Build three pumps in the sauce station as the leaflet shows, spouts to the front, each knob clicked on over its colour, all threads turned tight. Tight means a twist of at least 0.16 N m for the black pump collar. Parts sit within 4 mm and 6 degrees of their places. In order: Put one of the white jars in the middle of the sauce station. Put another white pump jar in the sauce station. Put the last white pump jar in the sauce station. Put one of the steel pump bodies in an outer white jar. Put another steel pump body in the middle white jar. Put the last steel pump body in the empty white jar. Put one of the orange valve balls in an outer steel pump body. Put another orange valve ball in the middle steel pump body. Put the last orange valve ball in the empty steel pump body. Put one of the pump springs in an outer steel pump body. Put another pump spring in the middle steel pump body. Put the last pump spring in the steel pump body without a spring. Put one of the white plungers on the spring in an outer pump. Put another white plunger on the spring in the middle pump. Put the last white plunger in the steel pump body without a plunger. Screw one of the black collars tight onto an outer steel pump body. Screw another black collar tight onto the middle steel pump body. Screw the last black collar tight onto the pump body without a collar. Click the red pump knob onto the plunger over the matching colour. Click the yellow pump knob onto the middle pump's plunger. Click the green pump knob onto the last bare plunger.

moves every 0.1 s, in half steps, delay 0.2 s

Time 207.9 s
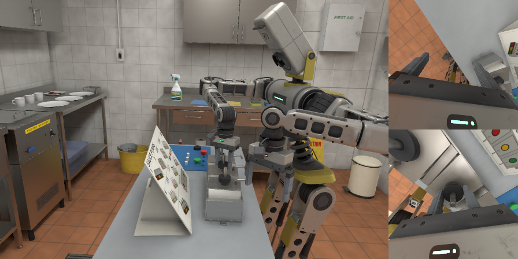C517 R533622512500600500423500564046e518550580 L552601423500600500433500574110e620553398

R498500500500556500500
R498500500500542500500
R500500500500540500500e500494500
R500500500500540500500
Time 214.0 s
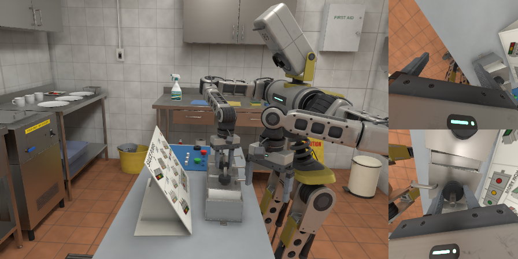C517 R533622512500600500400500492046e518549580 L552601423500600500433500574110e620554398

R500500498498618500500
R500500498498618500500
R498500500500610500500
R498500500500570500500
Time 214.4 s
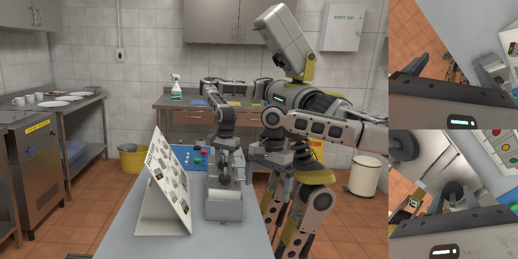C517 R533623512500600500423500564046e518550580 L552601423500600500433500574110e620554398

hold
hold
hold
R500500500500516500500
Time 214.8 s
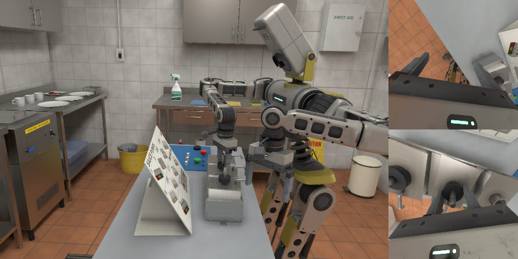C517 R533623512500600500456500590046e518551580 L552601423500600500433500574110e620554398

R500500500500532500500
R500500500500536500500e500494500
R500500500500536500500
R500500500500536500500
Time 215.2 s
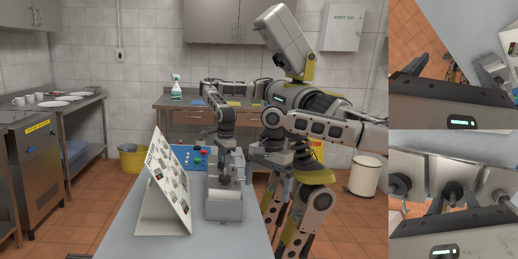C517 R533623512500600500470500595046e518551580 L552601423500600500433500574110e620554398

R498500500500536500500
R498500500500536500500
R498500502500538500500
R498500502498538500500
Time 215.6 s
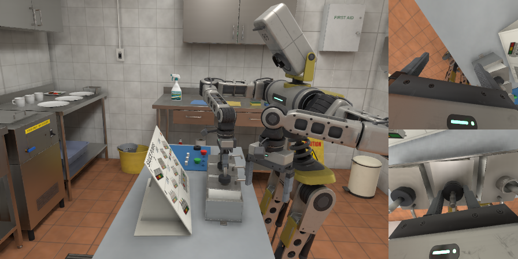C517 R533623512500600500497500600046e518551580 L552601423500600500433500574110e620554398

R500500500498536500500
R500500500500536500500
R500500500500538500500
R498500500500538500500
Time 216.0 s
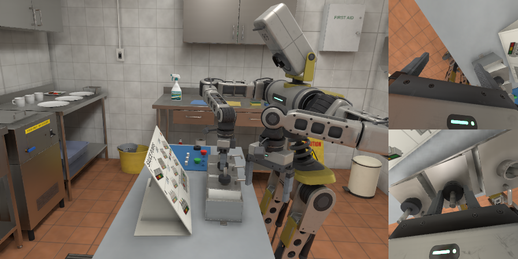C517 R533623512500600500525500597046e518551581 L552601423500600500433500574110e620554398

R498500500500536500500
R500500500498528500500
R500500500498518500500
R500500500500514500500
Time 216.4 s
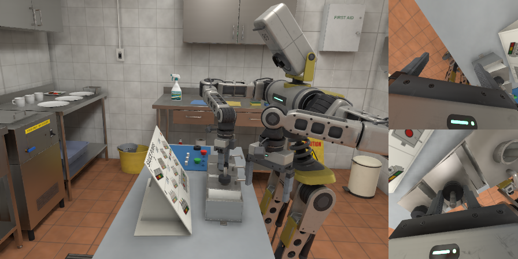C517 R533623512500600500549500587046e518552581 L552601423500600500433500574110e620554398

R500500500500514500500
R498500500500514500500
R498500502500516500500
R500500500500500500500
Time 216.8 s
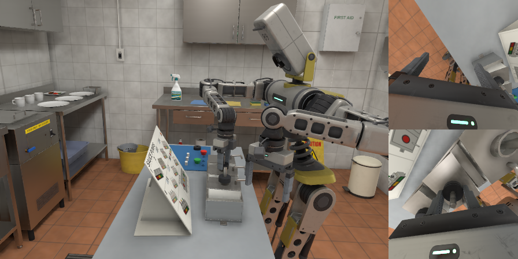C517 R533623511501600500557500582046e518552580 L552601423500600500433500574110e620554398

hold
hold
hold
hold
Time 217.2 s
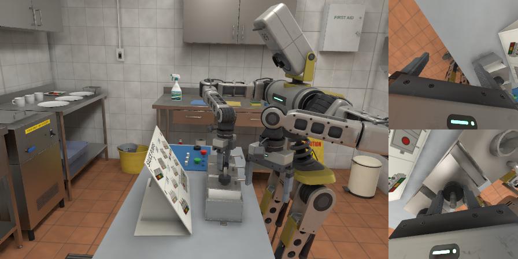C517 R532623512500600500558500581046e518552581 L552601423500600500433500574110e620554398

R502500500500498500516
hold
R500500500
hold
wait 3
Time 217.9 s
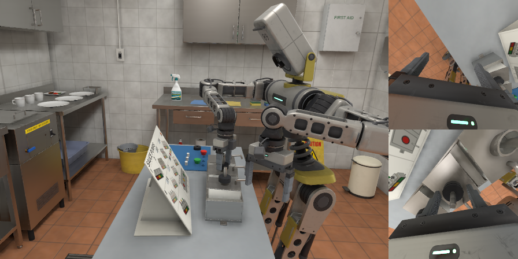C517 R533623512500600500557500582062e518552581 L552601423500600500433500574110e620554398

hold
R500476500
R500448502
R498422511498496500500
R496410526500488500500
R488432564500472500500
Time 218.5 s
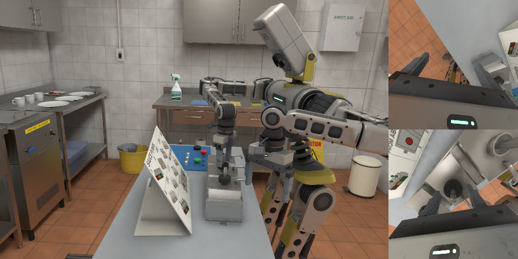C517 R533617512500600500557500582062e518549581 L552601423500600500433500574110e620554398

R481466603500456500500
R475490623500448500500
R475502625502444500500
R477512624502440500500
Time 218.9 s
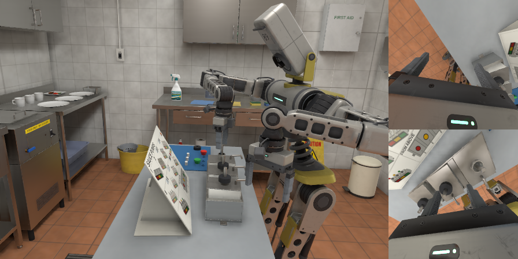C517 R530603525500600499540501592062e520543597 L552601422500600500433500574110e620554398

R477518624502436500500e566514618
R477524624502430502500
R477526622500426502500
R478530620500426500500
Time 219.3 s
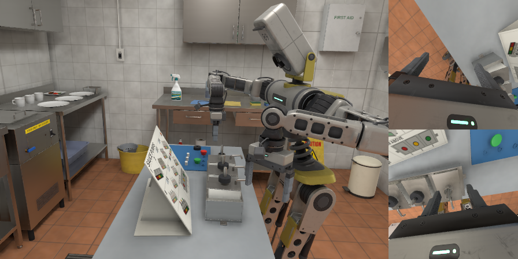C517 R525605552501600499496501600062e532546624 L552601423500600500433500574110e620554398

R478534620502424500500
R478536620502420502500
R478536620502420502500
R480536619500420502500
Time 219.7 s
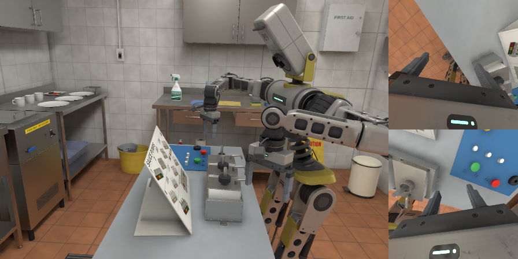C517 R520611579501600499444501583062e551551644 L552601423500600500433500574110e620554398

R480538619500418500500
R480540619502416500500
R478540618502416502500
R480540618500416502500
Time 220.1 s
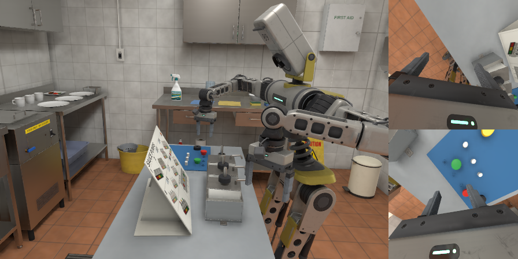C517 R516619605500600499407501536062e569554652 L552601423500600500433500574110e620554398

R481542615500416502500
R482540609500420502500
R483534596502428500500
R486526573502446500500
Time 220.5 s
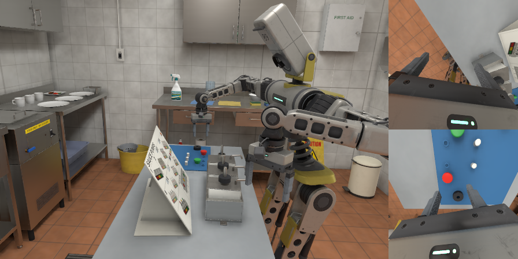C517 R511629631500600499403500475062e577554654 L552601423500600500433500574110e620554398

R490518547500464500500
R495508524500482502500
hold
hold
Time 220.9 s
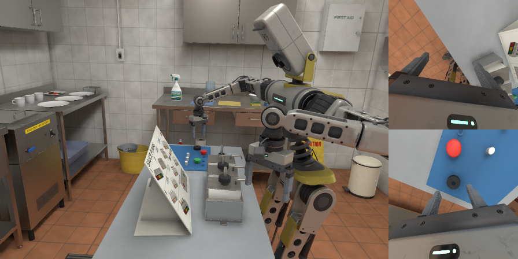C517 R509635647500600499422500438062e576555654 L552601423500600500433500574110e620554398

hold
hold
hold
R498516498500498500500
R498534498
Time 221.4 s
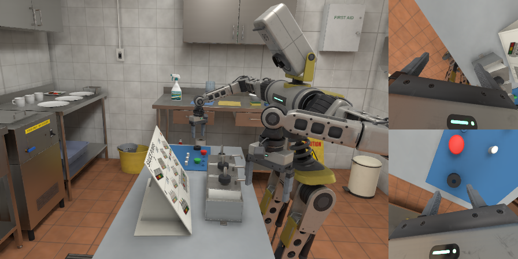C517 R508635648500600500423500436062e576555654 L552601423500600500433500574110e620554398

R498548498
R498556500
R498558500
R500552500
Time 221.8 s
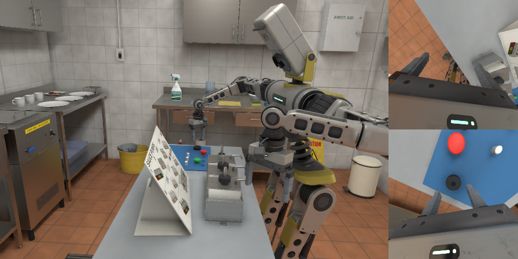C517 R508641648500600499424500436062e573556654 L552601423500600500433500574110e620554398

R500542500
R500530500
R500516500
hold
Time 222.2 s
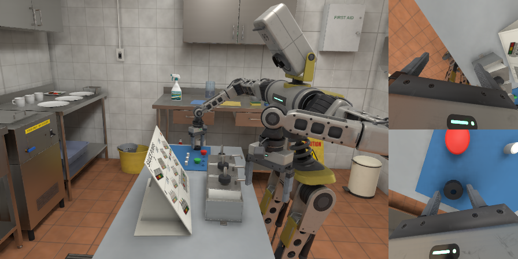C517 R508653648500600499423500436062e568558652 L552601423500600500433500574110e620554398

hold
hold
R500500500500500500478
hold
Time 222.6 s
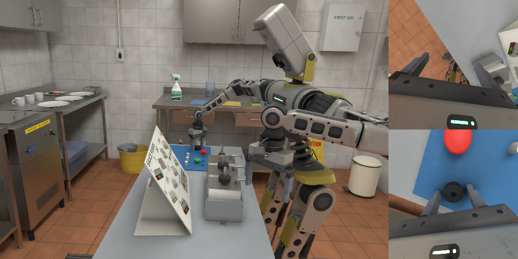C517 R508655648500600500423500436062e567559651 L552601423500600500433500574110e620554398

R500500500
hold
R500500500500500500492
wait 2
R501474496502498500500
R505448485502492500500
R512432452500474500500
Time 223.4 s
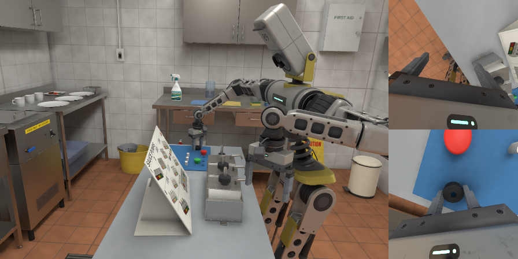C517 R508654648500600500424500435046e568558652 L552601423500600500433500574110e620554398

R519426420498454498500
R524424400500442498500
R526428391500438500500
R528430389500438500500
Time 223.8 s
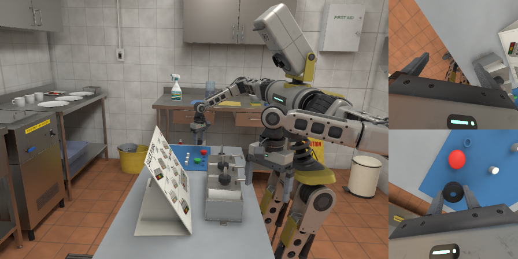C517 R510641638500600500437500422046e574555654 L552601423500600500433500574110e620554398

R527432387500436498500
R528436383500434498500
R530442380500432498500
R530446378498432498500e433496478
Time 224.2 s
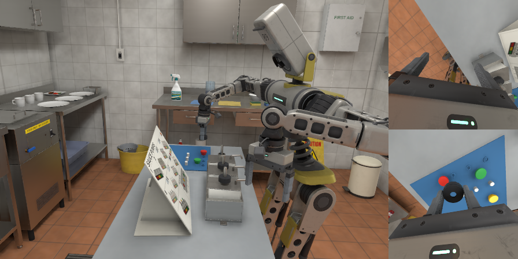C517 R516625614499600501480500402046e574554654 L552601423500600500433500574110e620554398

R530452378498430498500e419492467
R531458376500430498500e403490454
R533464374500428498500e397490437
R530470372500428500500e391486420
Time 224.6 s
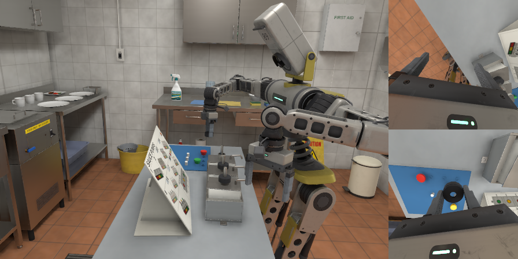C517 R522613588500600500531500405046e561554649 L552601423500600500433500574110e620554398

R530476372500428500500
R531480378498430498500
R528484389498438498500
R520496419498454500500
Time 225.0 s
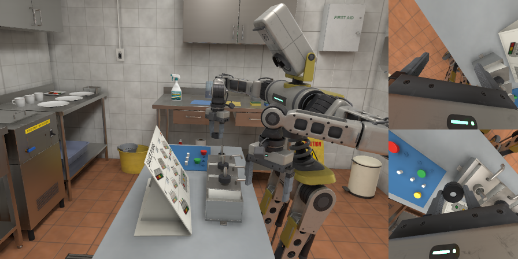C517 R529606560500600501576501435046e537551632 L552601423500600500433500574110e620554398

R513506448498472500500
R507508476498486500500
hold
R500500500
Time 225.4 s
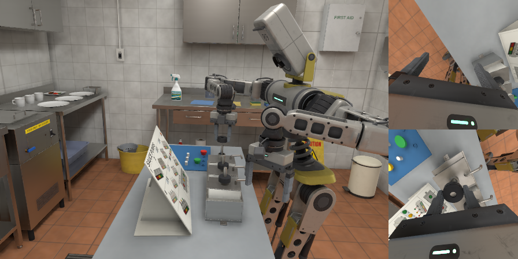C517 R534605542500600500594500466046e525550614 L552601423500600500433500574110e620554398

hold
hold
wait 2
R498518502
R497536505
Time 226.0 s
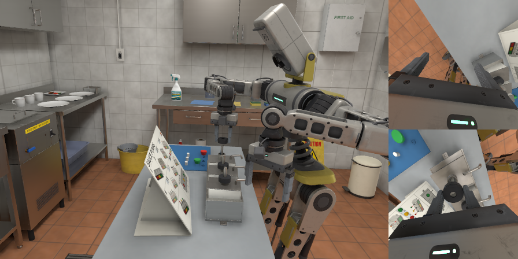C517 R534605541500600500595500468046e525551613 L552601423500600500433500574110e620554398

R497544503e501514504
R498544500e500516500 Le500500500
R500540500
R500534500500508500500
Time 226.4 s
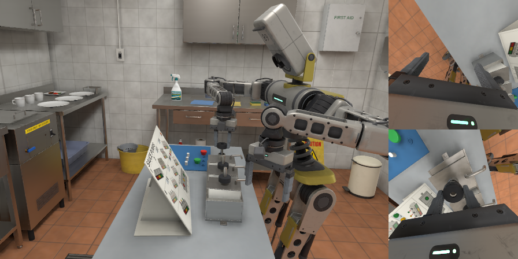C517 R534613542500600500595500468046e525553613 L552601423500600500433500574110e620554398

R500524500500550500500
R500514500500594498500
R500508500500612500500
R500508500500616500500
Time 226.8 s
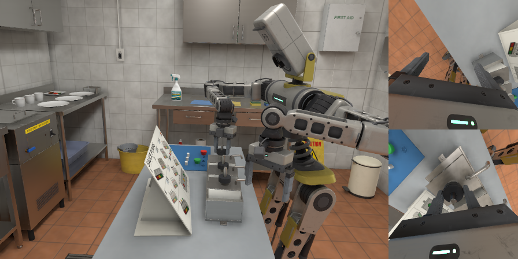C517 R534620542500600500584500445046e525558613 L552601423500600500433500574110e620554398

R500504500500618500500
R500502500500618500500e501506504
R500502500500618500500
R500502500500618500500
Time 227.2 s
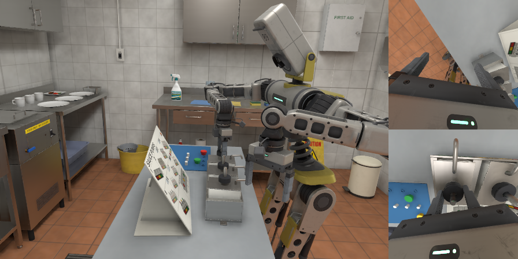C517 R534621542500600500511500401046e525561613 L552601423500600500433500574110e620554398

R500502500500618500500
R500502500500618498500
R500502500500618498500
R500502500500618500500e502508498
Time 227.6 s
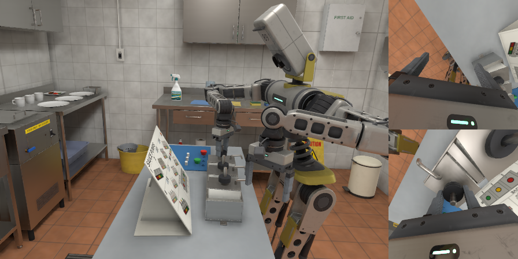C517 R534621542500600500430500429046e526563614 L552601423500600500433500574110e620554398

R500502500500618500500
R500502500500620498500
R500502500500620498500
R500502500500618500500
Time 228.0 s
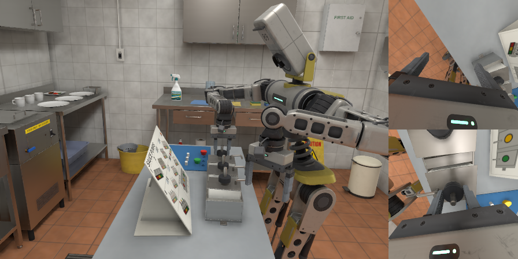C517 R534621542500600500400500509046e526566614 L552601423500600500433500574110e620554398

R500502500500618498500
R500502500500618498500e502510502
R500502500500618500500
R500502500500618500500
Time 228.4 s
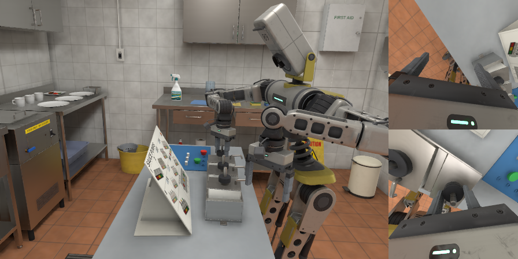C517 R534621542500600500445500584046e527570614 L552601423500600500433500574110e620554398

R500502500498618500500
R500502500498618500500
R500502500500618500500
R500502500500610500500e504512499
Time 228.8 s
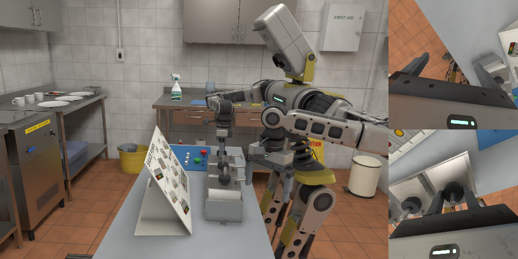C517 R534621542500600500530500595046e528573613 L552601423500600500433500574110e620554398

R500502500498570500500
hold
hold
hold
